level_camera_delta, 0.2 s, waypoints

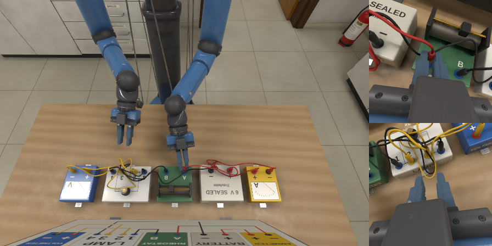R -223 665 289, -13 69 -71, -98 0 18, 23. L 0 693 202, 14 62 -77, -98 0 -18, 11. Base. Camera 1577, 0 88 48, 100 0 0

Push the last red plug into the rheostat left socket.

L500506500500500500489 B500500500
